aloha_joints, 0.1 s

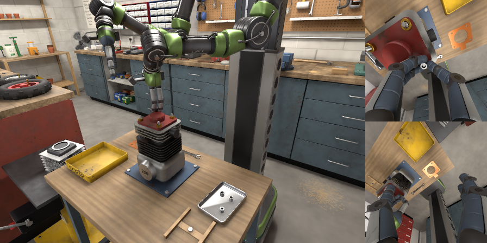R joints 22 15 107 41 -106 121, 535 -335 385, 0 0 -100, -59 -81 0, 126, tips 0 -75 146, 12 74 147, -12 74 147. L joints -33 28 65 39 -92 93, 510 -141 253, 1 1 -100, -53 -85 -1, 1, tips 0 9 145, 12 -6 146, -12 -12 147. Torso joints 829. Base. Camera 1027 395 549, -70 -56 -44, -61 79 -4
[-0.580, 0.488, 1.138, 0.685, -1.600, 1.621, 0.01, 0.000, 0.009, 0.145, 0.012, -0.006, 0.146, -0.012, -0.012, 0.147, 0.392, 0.262, 1.874, 0.708, -1.854, 2.112, 1.00, 0.000, -0.075, 0.146, 0.012, 0.074, 0.147, -0.012, 0.074, 0.147, 0.829, 0.000, 0.000, 0.000]

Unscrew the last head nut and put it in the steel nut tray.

[-0.606, 0.360, 1.338, 0.541, -1.256, 2.209, 0.00, 0.000, -0.005, 0.139, 0.012, 0.000, 0.143, -0.012, 0.001, 0.142, 0.392, 0.261, 1.876, 0.708, -1.853, 2.111, 1.00, 0.000, -0.075, 0.146, 0.012, 0.074, 0.147, -0.012, 0.074, 0.147, 0.829, 0.000, 0.000, 0.001]
